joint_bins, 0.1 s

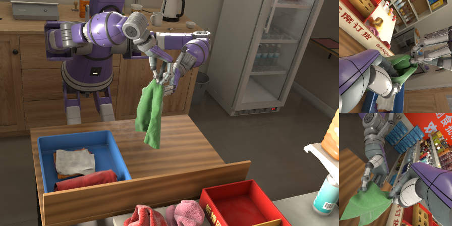R joints 148 1 -86 39 125 -79 -49, 600 91 363, 19 0 -98, 1 100 1, 0, tips 11 43 124, 23 50 126, 4 51 126, -12 47 121. L joints 148 68 -110 116 118 -19 88, 543 94 312, 4 -100 -8, -91 -7 42, 0, tips 16 -42 122, 21 -57 124, 4 -57 124, -12 -55 122. Torso joints 339. Base. Camera 1634 -404 927, -75 41 -52, 39 91 16

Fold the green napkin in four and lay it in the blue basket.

128 128 128 128 128 128 128 0 128 128 128 128 128 128 128 128 128 128 128 128 127 129 129 128 130 127 126 12 128 129 128 128 128 128 128 128 128 128 128 128 128 128 128 128
